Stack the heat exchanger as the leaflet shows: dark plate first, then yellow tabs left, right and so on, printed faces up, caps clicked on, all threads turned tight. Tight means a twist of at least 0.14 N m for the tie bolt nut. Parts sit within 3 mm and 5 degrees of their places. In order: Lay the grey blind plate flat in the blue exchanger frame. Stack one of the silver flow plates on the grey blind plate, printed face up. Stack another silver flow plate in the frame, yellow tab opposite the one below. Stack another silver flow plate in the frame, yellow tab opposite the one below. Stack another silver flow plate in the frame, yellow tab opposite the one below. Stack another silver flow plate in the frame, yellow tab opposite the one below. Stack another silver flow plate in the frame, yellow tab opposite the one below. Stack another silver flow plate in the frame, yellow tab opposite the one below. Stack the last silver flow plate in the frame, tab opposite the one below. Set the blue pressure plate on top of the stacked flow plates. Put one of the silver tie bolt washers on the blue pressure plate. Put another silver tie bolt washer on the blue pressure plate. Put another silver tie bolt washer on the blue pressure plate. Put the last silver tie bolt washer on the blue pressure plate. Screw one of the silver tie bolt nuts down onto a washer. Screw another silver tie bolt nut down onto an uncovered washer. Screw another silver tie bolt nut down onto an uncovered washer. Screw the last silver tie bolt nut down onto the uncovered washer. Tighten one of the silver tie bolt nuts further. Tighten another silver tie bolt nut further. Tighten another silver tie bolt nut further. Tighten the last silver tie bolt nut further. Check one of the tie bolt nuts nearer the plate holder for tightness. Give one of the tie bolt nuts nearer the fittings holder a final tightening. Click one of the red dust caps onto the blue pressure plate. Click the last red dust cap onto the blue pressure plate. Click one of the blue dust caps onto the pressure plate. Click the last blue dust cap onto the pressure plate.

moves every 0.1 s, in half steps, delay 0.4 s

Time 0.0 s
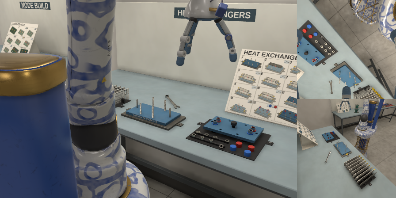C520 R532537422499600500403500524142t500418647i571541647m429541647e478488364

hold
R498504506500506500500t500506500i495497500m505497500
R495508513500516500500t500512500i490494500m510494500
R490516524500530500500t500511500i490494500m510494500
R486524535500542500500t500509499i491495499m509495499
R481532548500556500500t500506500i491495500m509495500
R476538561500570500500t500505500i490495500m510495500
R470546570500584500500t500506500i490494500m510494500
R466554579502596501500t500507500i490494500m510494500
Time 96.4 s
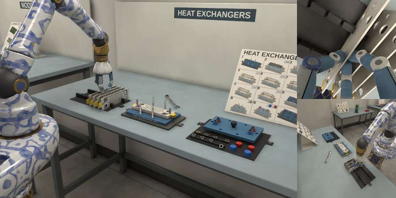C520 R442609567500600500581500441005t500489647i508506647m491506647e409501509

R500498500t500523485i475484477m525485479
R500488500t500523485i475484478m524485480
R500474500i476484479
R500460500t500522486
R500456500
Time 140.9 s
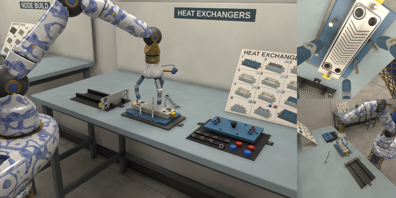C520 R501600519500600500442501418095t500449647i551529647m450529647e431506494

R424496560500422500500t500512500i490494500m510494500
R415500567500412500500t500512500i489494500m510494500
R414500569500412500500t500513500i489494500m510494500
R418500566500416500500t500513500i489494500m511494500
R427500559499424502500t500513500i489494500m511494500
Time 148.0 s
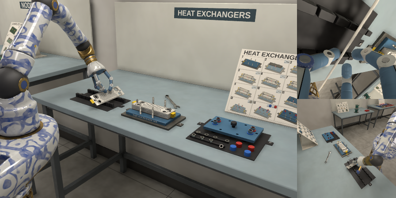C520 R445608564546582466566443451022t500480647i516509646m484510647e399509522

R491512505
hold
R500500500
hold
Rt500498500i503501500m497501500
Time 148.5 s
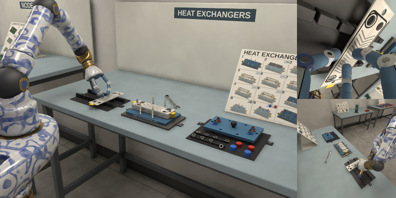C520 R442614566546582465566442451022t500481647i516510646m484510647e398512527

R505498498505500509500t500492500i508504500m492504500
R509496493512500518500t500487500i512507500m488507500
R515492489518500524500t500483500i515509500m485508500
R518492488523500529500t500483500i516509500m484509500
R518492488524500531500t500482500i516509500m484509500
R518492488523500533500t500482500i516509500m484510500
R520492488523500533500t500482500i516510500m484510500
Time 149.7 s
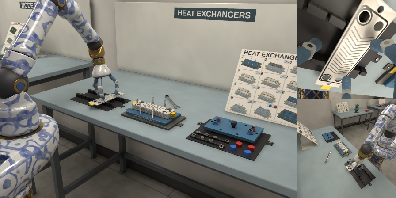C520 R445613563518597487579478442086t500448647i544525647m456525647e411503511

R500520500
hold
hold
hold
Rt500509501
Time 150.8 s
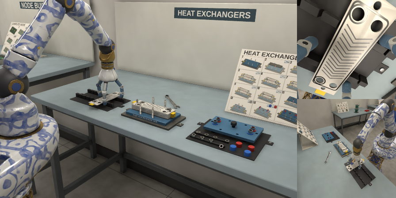C520 R448617562497600502580503440109t500443648i556532647m444533647e421504504

Rt500509500
Rt500509499
Rt500506499
Rt500505499
Rt500506499
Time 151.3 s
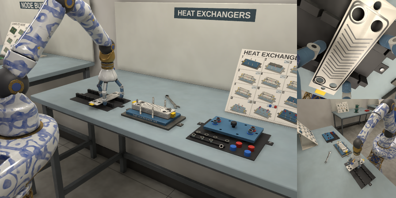C520 R448617562497600502580503440100t500456649i556532647m444533647e421504504

R500496500t500507499
R500478500t500507499
R500458500t500507498
R500436500t500505498
R500428500500498500500e485478473
R496450500500488500500
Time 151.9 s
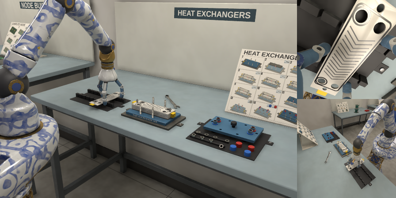C520 R448617562497600502580503440096t500463648i556534647m444534647e420504504

R493480502500478500500
R489494506500464500500
R484494509501450498500
R479492509501434498500
R472490510501422498500
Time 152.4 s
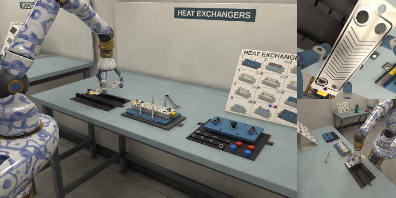C520 R448603561498600502582503443096t500464647i556535646m444535647e417499499

R470490512501410496500
R467488513501402496500
R470488512501406498500e509502493
R472490510501416498500e511504494
R477492508500432500500
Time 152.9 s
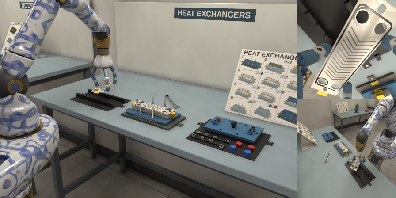C520 R443601564498600501600502492096t500464647i556535646m444535647e417499498

R482494508500446500500
R487496506500460500500
R492496503500474500500
R496498500500488500500
hold
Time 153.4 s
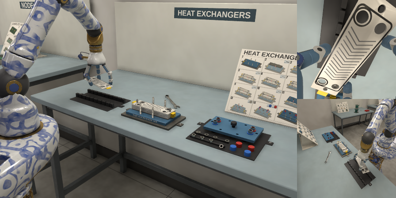C520 R435598567500600500575500566096t500464647i556535646m444535647e418499497

hold
R500498500
hold
B499497500
B497491500
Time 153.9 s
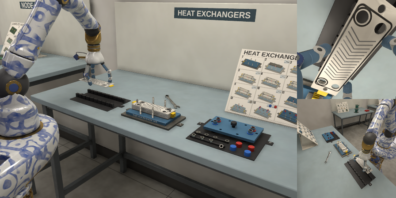C520 R434598567500600500559500581096t500464647i556535646m444535647e418499497

B494485500
B491479500
B489473499
B487468499
B486463499
B484459500
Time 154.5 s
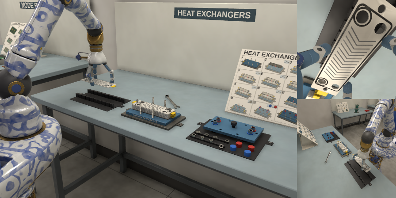C520 R437597566500600500560500580096t500464647i556535646m444535647e421499495

B482456499
B481454499
B481453499
B481452500
B481452499
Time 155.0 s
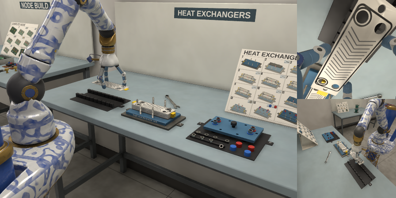C520 R454597553500600500560500580096t500464647i556535646m444535647e437499483

B482453499
B482454499
B483457499
B484461499
B486465500
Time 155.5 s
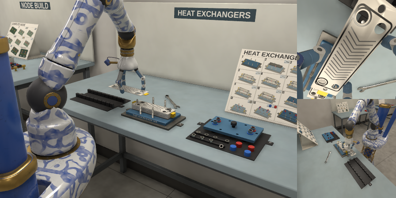C520 R477597536500600500560500580096t500464647i556535646m444535647e459499467

B488470500
B490476500
B493481499
B495487499
B497493500
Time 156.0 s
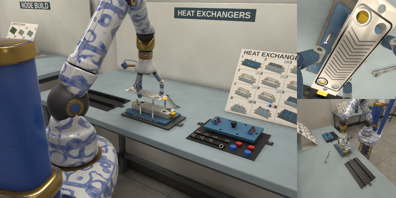C520 R496597523500600500560500580096t500464647i556535646m444535647e479499453

hold
hold
hold
hold
R500502500
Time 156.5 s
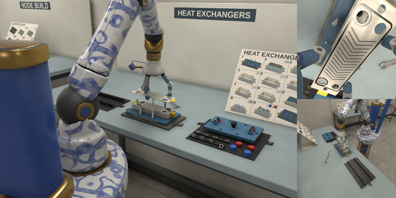C520 R503597518500600500560500580096t500464647i556535646m444535647e487499447

R502512505
R504524510500498500500
R505530509
R503528503
R500516500
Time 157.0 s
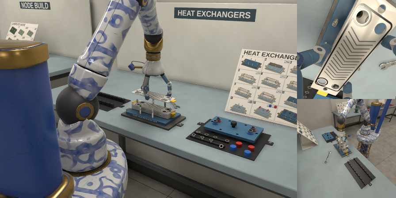C520 R503598518500600500560500580096t500464647i556535646m444535647e487499447

hold
hold
hold
R498508499
R496516499
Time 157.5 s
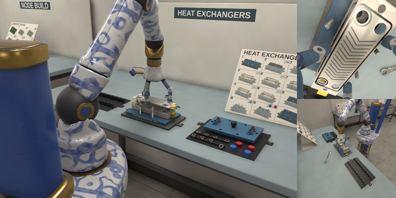C520 R503604520500600500560500580096t500464647i556535646m444535647e489502451

R496518499
R499516497
R501518498
R500518500
R500512500
R500504500
hold
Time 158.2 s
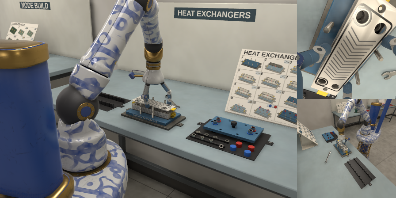C520 R503608519500600500560500580096t500464647i556535646m444535647e490503452

hold
Rt500499500i501498500m499498500
Rt500488503i504500501m496500501
Rt500474503i510503501m490503501
Rt500463500i512506500m488505500
Rt500467496i510505499m490505499
Rt500480496i505503499
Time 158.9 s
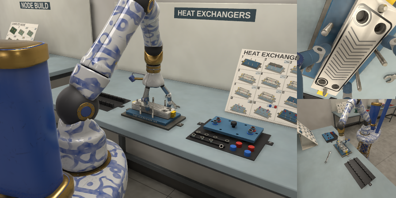C520 R503610519500600500560500580097t500464647i556535646m444535647e491504453

hold
Rt500496499
Rt500498500
R500492500t500512500i494497500m506497500
R500478500i490494500m510494500
